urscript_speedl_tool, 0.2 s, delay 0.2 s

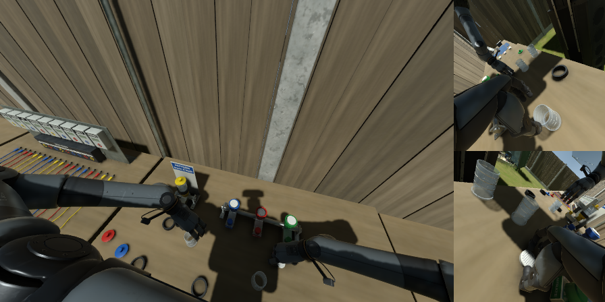R 223 774 147, -3 100 1, -100 -3 9, 19, tips 17 21 107, 26 69 109, 6 44 72, -13 41 64. L -151 671 229, 0 100 0, -90 0 44, 56, tips 17 -11 124, 27 -84 125, 6 -85 125, -16 -84 121. Base. Camera 777, 0 68 73, 100 0 0

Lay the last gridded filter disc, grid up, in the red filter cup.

speedl(in_tool([0.000, 0.002, -0.051, 0.00, 0.00, 0.00]), a=5) # right
rq_move(246) # right
set_thumb([0.000, 0.000, 0.000]) # right
set_index([0.000, -0.005, -0.003]) # right
set_middle([0.000, 0.000, -0.009]) # right
set_ring([0.000, 0.000, -0.008]) # right
speedl(in_tool([0.004, 0.001, 0.002, 0.00, 0.00, 0.00]), a=5) # left
rq_move(102) # left
set_thumb([0.000, 0.000, 0.000]) # left
set_index([0.000, 0.000, 0.000]) # left
set_middle([0.000, 0.000, 0.000]) # left
set_ring([0.000, 0.000, 0.000]) # left
set_base([0.000, 0.000, 0.00])
